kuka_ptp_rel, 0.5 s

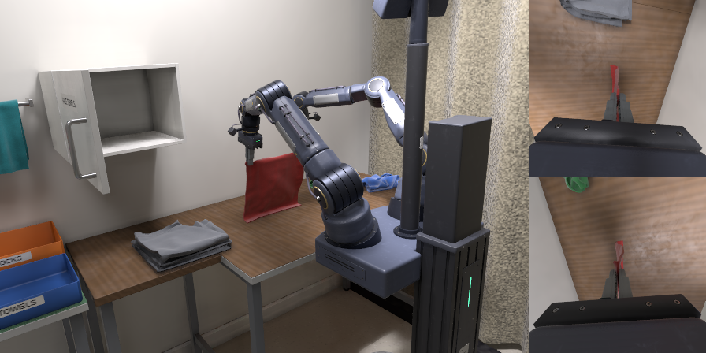R joints -2 50 26 59 -43 76 -61, 634 -121 263, 17 0 -99, -99 0 -17, 4. L joints -13 47 2 59 -25 70 -70, 635 127 265, 17 0 -98, 98 -1 17, 4. Torso joints 537. Base. Camera -707 957 665, 80 -53 -28, -57 -82 -6

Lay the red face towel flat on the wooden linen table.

R: PTP_REL {A1 4.00, A2 -4.78, A3 0.23, A4 19.05, A5 -3.18, A6 -11.91, A7 8.79}
R: GRIP(1.5)
L: PTP_REL {A1 -0.25, A2 -4.93, A3 -1.56, A4 18.83, A5 -2.36, A6 -13.57, A7 5.75}
L: GRIP(0.0)
